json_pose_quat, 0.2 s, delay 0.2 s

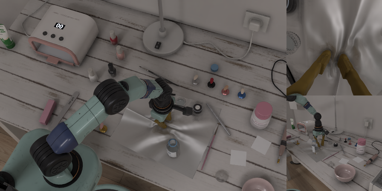R 374 -173 767, 0 0 -100, -99 13 0, 17. Camera -107 -444 1995, 39 27 -88, 41 -91 -10
{"arm": {"position": [0.374, -0.173, 0.767], "rotation": [0.001, 0.661, -0.751, -0.001], "gripper": 0.017}}

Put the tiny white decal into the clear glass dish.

{"arm": {"position": [0.374, -0.173, 0.770]}}
